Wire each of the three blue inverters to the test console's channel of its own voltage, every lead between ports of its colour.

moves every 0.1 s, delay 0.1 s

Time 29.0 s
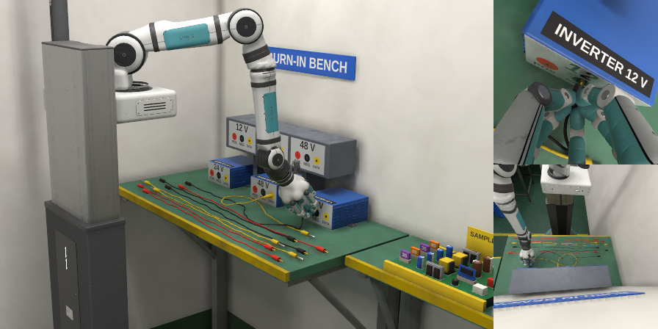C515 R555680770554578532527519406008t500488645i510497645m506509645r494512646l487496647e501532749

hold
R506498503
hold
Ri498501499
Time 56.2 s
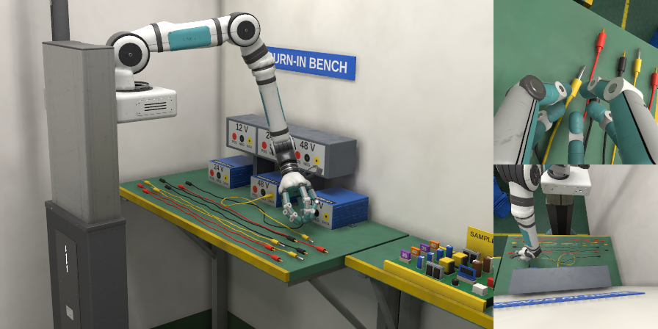C515 R548680744524577441403520487026t500479647i520494647m512517647r488517647l480493647e497535771

R501519490500498499500
R500515496
R499511498t500502500i498501500m499499500r501498500l501501500
R499506500t500505500i495502500m497496500r503495500l504502500
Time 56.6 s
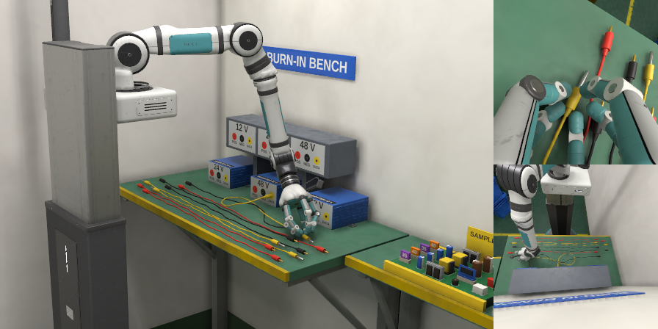C515 R549687740526577441403520484026t500479647i520494647m512517647r488517647l480493647e499543768

R498502501t500505500l504502500
R498502501t500505500i494502500m497496500r502496500l503502501
R499502501t500505500i494502500m497496500r498500500l498501501
Rt500505500m497496500r497501500
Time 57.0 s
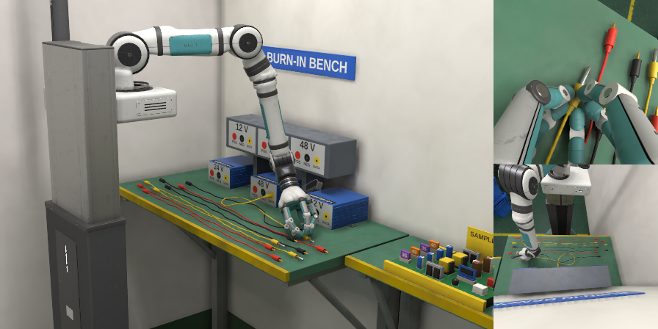C515 R548689741526577441403520484015t500485647i514496647m509513647r493513646l486493646e500544768

R499501500t500504498i495501497m497495497r501494498l504504498
R499498500t500505497i492502495m495493496r504490497l508505497
R499494500t500505497m496494496r504490497l508505497
R499488500r504491496
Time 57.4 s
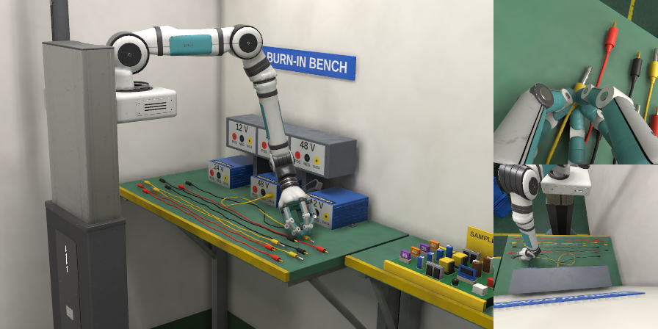C515 R548689741526577441403520484008t500489646i510497646m507509646r494512646l488494646e500545768

R499485500
R499483499m496495497
R499483499
R499490500
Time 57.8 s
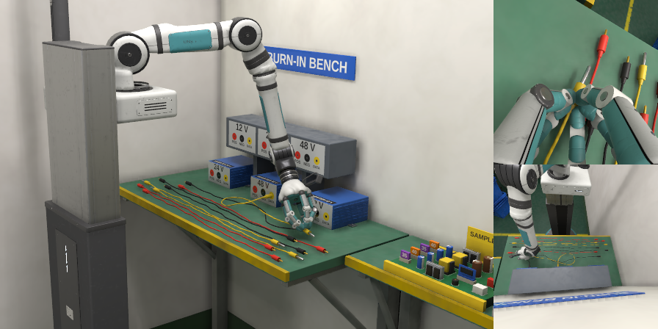C515 R548682741526577441403520484007t500489646i510497646m507509646r494511647l488494646e499539768

Ri494502497
hold
R499499499
R500498498
R503495490
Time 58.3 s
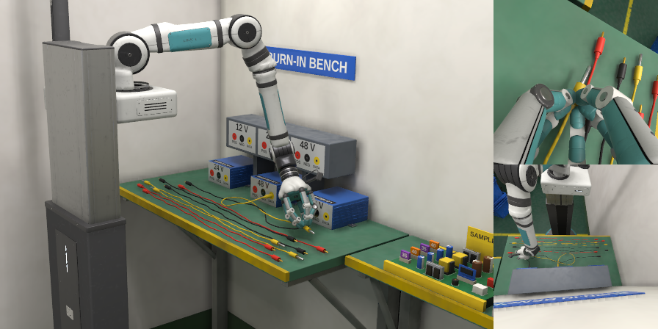C515 R548681741526577441403520484007t500489646i510497646m506509646r494511647l488494646e499537768

R506490483500498500500
R506481482500493500500
R505474487500488500500
R501471498500484500500
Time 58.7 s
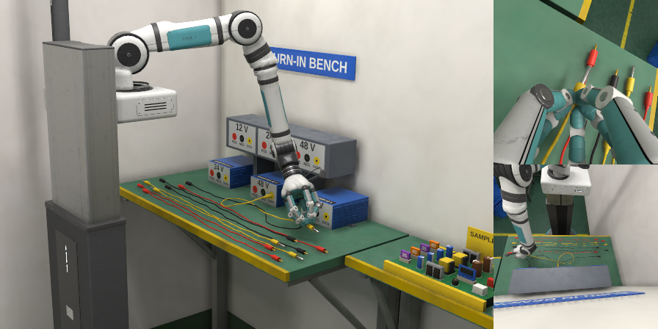C515 R551676735528577443404520479007t500489646i510497646m506509646r494511647l488494646e499532764

R496472509499482500500
R494474515499482499500
R493477518500483499500
R494479519500483499500
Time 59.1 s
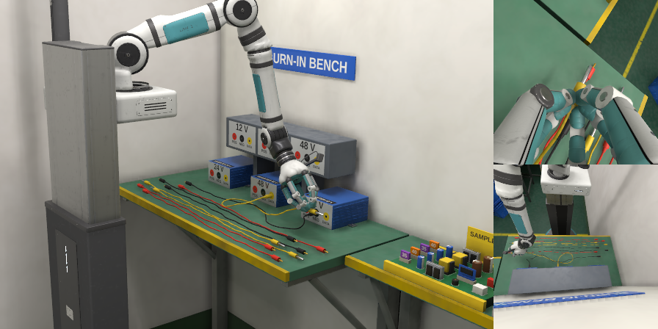C515 R551664738543576451413520455007t500489646i510497646m506509646r494511647l488494646e495519762

R494480518499482499500
R495482518499482499500
R495484518500483499500
R496485518500483499500
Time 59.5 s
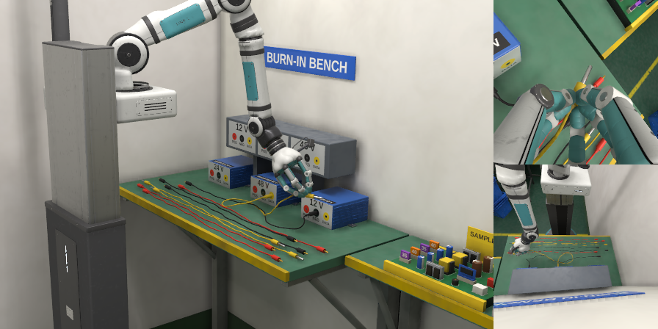C515 R549656747555575464428521433007t500489646i510497646m506509646r494511647l488494646e490510764

R496486517499482499500
R497488516499482499500
R497489516500482499500
R497489515500482499500
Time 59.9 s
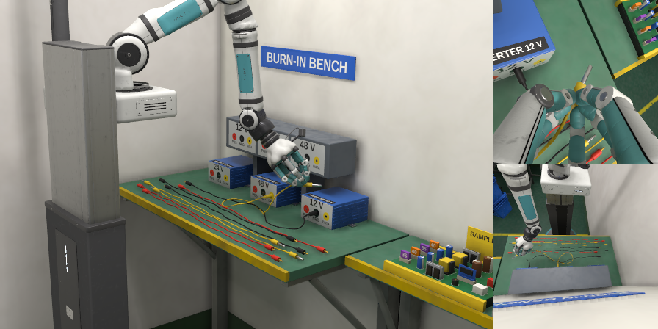C515 R547650756564574479449520416007t500489646i510497646m506509646r494511647l488494646e487504763

R498489515500482498500
R498491514501483498500
R498491513501482499500
R497491513500482499500
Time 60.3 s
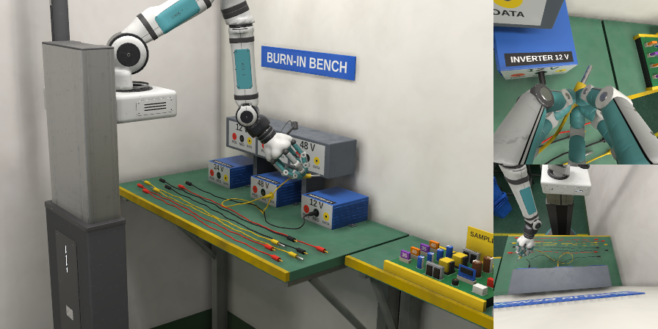C515 R547646763569572497474521406007t500489646i510497646m506509646r494511647l488494646e485500760

R497492512500482499500
R497492512501482500500
R498492511501482500500
R498493511500482499500
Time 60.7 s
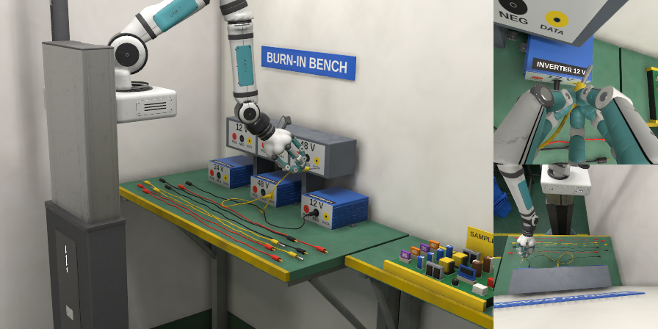C515 R546642770568572516501521402007t500489646i510497646m506508646r494511647l488494646e483497756

R499494511500482499500
R501496511501484500500
R502497511501486500500
R505500511500489500500
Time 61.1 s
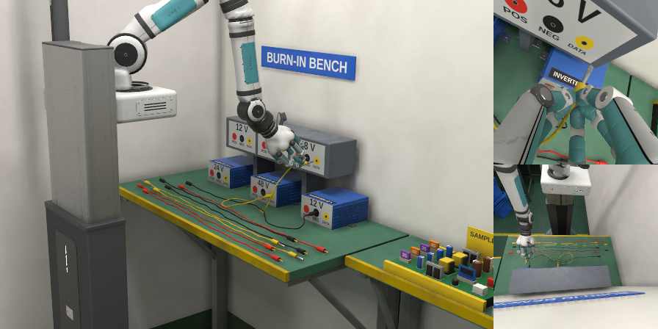C515 R546640775561571534526521406007t500489646i510497646m506508646r494511647l488494646e483496752

R506502509500493500500
R504502506500496500500
hold
hold
